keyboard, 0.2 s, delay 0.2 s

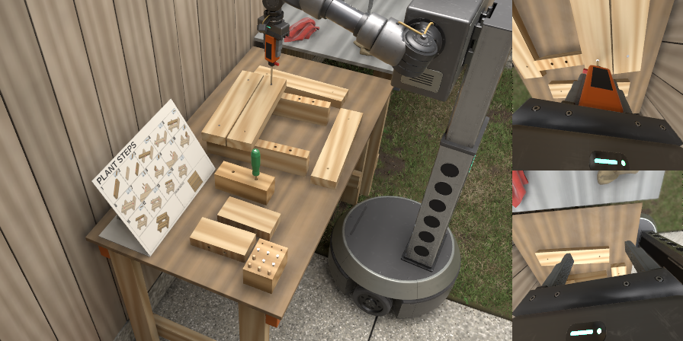R 385 1023 1942, 0 100 0, 96 0 -28, 95. L 59 1063 1710, -1 100 0, -76 -1 65, 42. Base. Camera 1338, 0 70 72, 100 0 0

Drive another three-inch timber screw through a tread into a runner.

L> f1 x16
